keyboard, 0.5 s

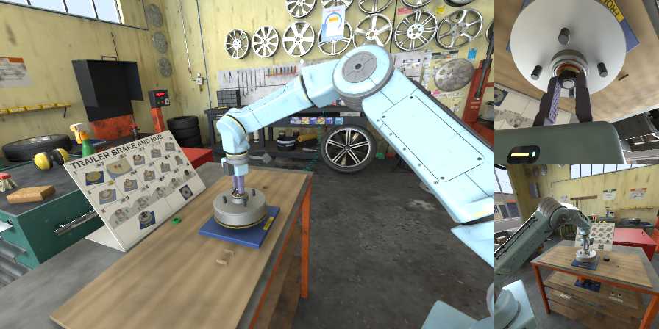R -44 313 616, 0 100 -1, 51 0 -86, 22. Base. Camera 451, -3 36 93, 100 8 0

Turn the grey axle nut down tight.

> a11 w1 e57 l1 x12
